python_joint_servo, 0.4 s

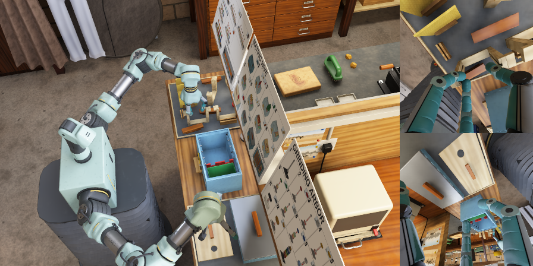R joints 129 56 -98 83 -100 122 54, 484 -321 229, 13 34 -93, -50 84 23, 101, tips 0 -109 130, 29 16 146, -29 17 147. L joints 112 46 -94 96 -116 128 8, 481 267 101, -6 0 -100, 100 5 -6, 30, tips 0 49 146, 8 -5 147, -9 -5 146. Torso joints 233. Base. Camera 414 -936 1527, 5 60 -80, 98 -16 -7
right.servo_j([2.245, 0.972, -1.706, 1.455, -1.739, 2.135, 0.939])
right.gripper.move(0.101)
right.move_thumb(0.000, -0.109, 0.130)
right.move_index(0.029, 0.016, 0.146)
right.move_middle(-0.029, 0.017, 0.147)
left.servo_j([1.963, 0.809, -1.646, 1.674, -2.027, 2.226, 0.142])
left.gripper.move(0.030)
left.move_thumb(0.000, 0.049, 0.146)
left.move_index(0.008, -0.005, 0.147)
left.move_middle(-0.009, -0.005, 0.146)
torso.move(0.233)
base.move(0.000, 0.000, 0.000)

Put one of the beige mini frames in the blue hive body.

right.gripper.move(0.102)
right.move_thumb(0.000, -0.110, 0.131)
right.move_index(0.029, 0.017, 0.146)
right.move_middle(-0.028, 0.016, 0.147)
left.servo_j([1.964, 0.808, -1.646, 1.673, -2.027, 2.226, 0.141])
left.gripper.move(0.041)
left.move_thumb(0.000, 0.066, 0.147)
left.move_index(0.009, -0.005, 0.147)
left.move_middle(-0.009, -0.005, 0.147)
